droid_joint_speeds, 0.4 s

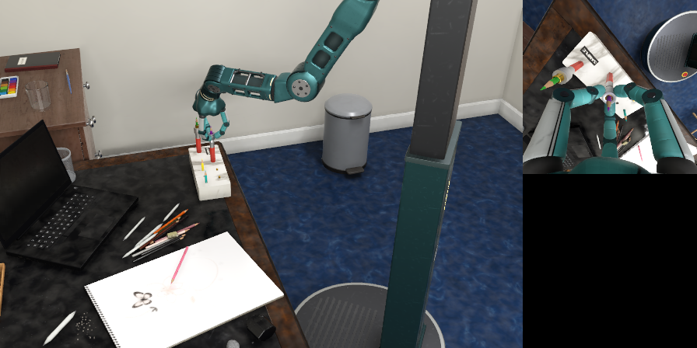R joints -2 22 69 -31 -59 -135, 560 -45 148, 1 -6 -100, -81 58 -5, 15, tips 0 -17 150, 13 8 150, -14 8 150. Torso joints 828. Base. Camera -239 1485 1145, 32 -77 -56, -93 -37 -1

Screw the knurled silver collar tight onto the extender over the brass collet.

[0.00, 0.01, -0.04, -0.01, 0.03, 0.02, 1.00, 0.000, 0.000, 0.000, 0.000, 0.000, -0.002, 0.000, 0.000, 0.000, 0.000, 0.000, 0.000, 0.000]
